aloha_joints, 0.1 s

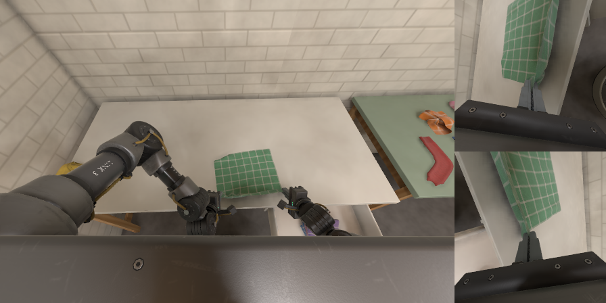R joints -3 48 -63 120 33 -46 -50, 372 -250 863, 70 16 -70, 70 2 71, 2. L joints 63 1 -139 113 -23 -91 75, 354 32 865, 70 -23 -68, -70 -2 -71, 2. Torso joints 889. Base. Head 0 57. Camera 120 0 1572, 54 0 -84, 0 -100 0
[1.097, 0.025, -2.430, 1.975, -0.403, -1.583, 1.310, 0.02, -0.057, 0.835, -1.093, 2.100, 0.582, -0.800, -0.873, 0.02, 0.889, 0.000, 0.000, 0.000, 0.002, 0.999]

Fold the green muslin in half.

[1.059, 0.005, -2.453, 1.949, -0.396, -1.581, 1.326, 0.00, -0.073, 0.833, -1.102, 2.072, 0.569, -0.782, -0.849, 0.00, 0.889, 0.000, 0.000, 0.000, 0.002, 0.999]
